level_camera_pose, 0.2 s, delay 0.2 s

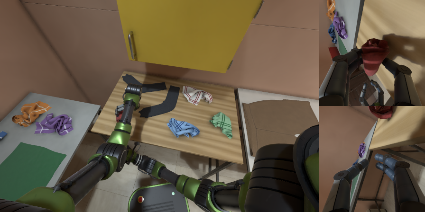R -251 790 283, -79 14 59, 38 87 30, 14, tips 0 -16 146, 12 15 147, -12 16 146. L -251 752 468, -73 67 -14, 65 75 12, 18, tips 0 18 145, 12 -17 146, -12 -17 147. Base. Head -9 54. Camera 1595, 0 82 58, 100 0 0
R437697321421514559538587530014t500500500i500500500m500500500 L437688367427567486565575512018t500500500i500500500m500500500 B500500500 E500500

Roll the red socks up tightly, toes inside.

R437697321421514560538587530014 L433686375425566496566575503016
